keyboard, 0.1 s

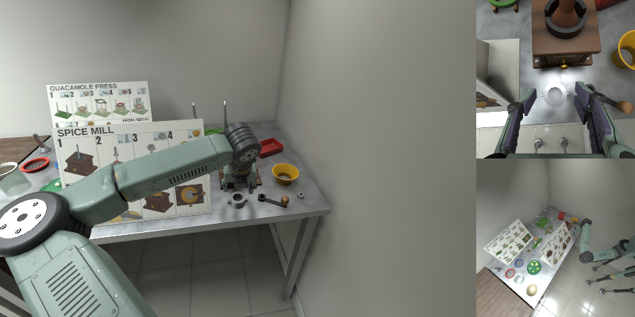R 0 464 476, -3 92 40, 100 0 8, 67. Base. Head -7 37. Camera 543, 0 60 80, 100 0 0

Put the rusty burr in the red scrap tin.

> r16 w15 i2 e1 x23
